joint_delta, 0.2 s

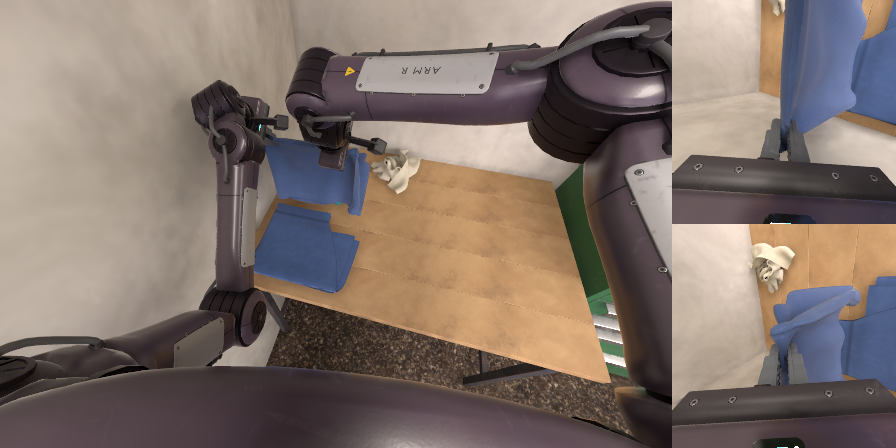R joints 109 -3 -111 76 -71 -16 87, 629 42 1109, 64 -10 -76, -76 12 -64, 9. L joints 30 -6 2 100 27 -90 53, 658 227 1108, 64 -10 -76, -76 12 -64, 8. Torso joints 812. Base. Head 6 54. Camera 130 9 1513, 58 6 -82, 10 -100 0

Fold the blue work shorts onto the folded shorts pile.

R500500500501499499501497 L499500500501500500500499 B500500500 E500500
